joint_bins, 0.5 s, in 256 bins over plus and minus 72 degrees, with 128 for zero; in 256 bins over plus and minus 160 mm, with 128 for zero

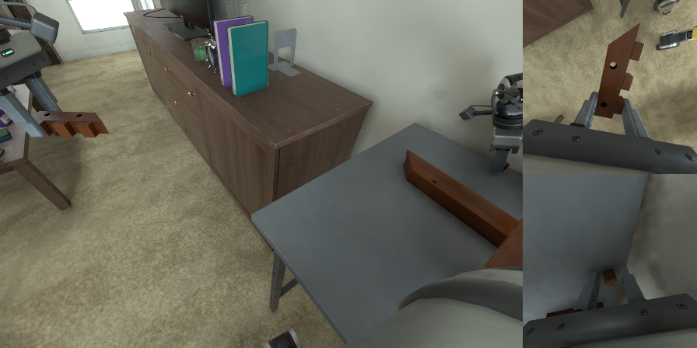R joints 82 75 -112 29 -89 72 -67, 256 -792 823, -26 -31 -91, 45 -88 17, 35. L joints 104 24 -92 60 -80 100 -80, 560 169 1018, 0 0 -100, -89 45 0, 39. Torso joints 352. Base. Head -24 46. Camera 114 -33 1226, 64 -28 -72, -41 -91 0

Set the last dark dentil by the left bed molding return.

128 128 128 128 128 128 128 1 128 128 128 128 128 128 128 67 128 128 128 128 128 128
